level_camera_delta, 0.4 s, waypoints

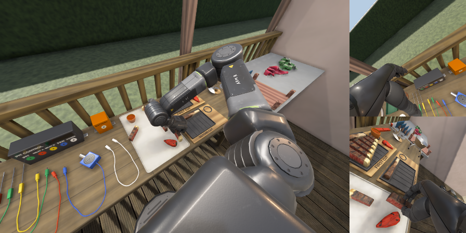R 26 512 346, -1 100 -1, 88 1 48, 14, tips 15 32 124, 24 61 126, 7 61 125, -10 41 57, -22 41 52. L -533 172 179, 0 100 0, 65 0 -76, 96, tips 15 12 123, 21 -106 124, 4 -106 125, -13 -107 122, -28 -104 102. Base. Head -41 47. Camera 613, 2 76 65, 100 -3 0

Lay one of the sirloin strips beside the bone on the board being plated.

R576509562501487501486t501508498i499495499m500496498r499503499l500501500 L501500500500500500500 B500500500 E501500
